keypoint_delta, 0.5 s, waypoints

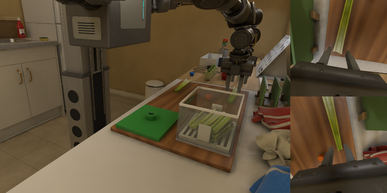R 372 245 764, 8 99 12, 85 0 -53, 33. L 462 247 908, -7 99 -12, -85 0 53, 46. Base. Camera 318, 1 35 94, 100 -3 0

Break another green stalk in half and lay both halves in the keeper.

R499537498 L498536496500499502500500503 B500500500
